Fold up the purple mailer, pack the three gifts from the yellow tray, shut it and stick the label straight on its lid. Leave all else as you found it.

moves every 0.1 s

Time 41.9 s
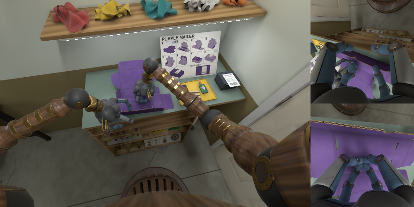C557 R479689379475596486416486552002t500492674i512502677m500514677r489503675e573649322 L459668337549586514458537417081t500550679i550500679m501449679r436501681e345615261 E493557

Rt500499501i493498496m500492496 L463485488485504475500r514499498e513537441
Ri494498497m500493496r503497499 L475488491489503481500e516530464
Rt500497502i496498498m500494497r502497500 Le508513489
Rm500495498r501497500 L500499499
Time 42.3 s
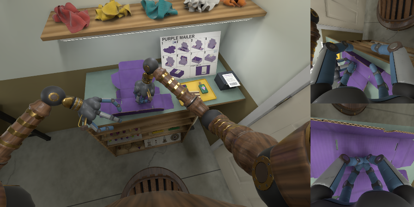C557 R480690379475596486416486552002t500492674i512502677m500513677r489503675e573649323 L449663334569572500464534413081t500550679i549500679m500449679r450500679e350626244 E493557

hold
Ri497498498m500496498
Rt500496502r500497501
hold
Rt500497502i496498498r501497500
Rt500499502i494499497m499493497r503497500
Rt500500501i492499496m499492496r505497499
hold
Rt500498501i494498497m499493496r503497499
Rt500496502i497498498m499496498r500497500 L497501500500502500500
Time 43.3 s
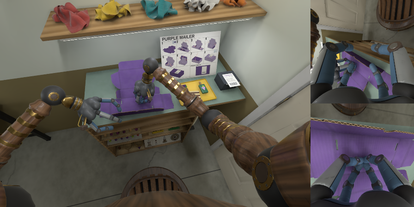C557 R479690379475596486416486552002t500492674i512502677m501513677r490503675e573649323 L448663334569572500464534413081t500550679i549500679m500449679r450500679e349626244 E493557

Ri498498499m499497499r499497501 L484507503500508500500
L478515505500511500500
Rt500498502i495499497m500495497r502497500 L488523504500507500500
Ri494499497m500494497r503497500 L501527502
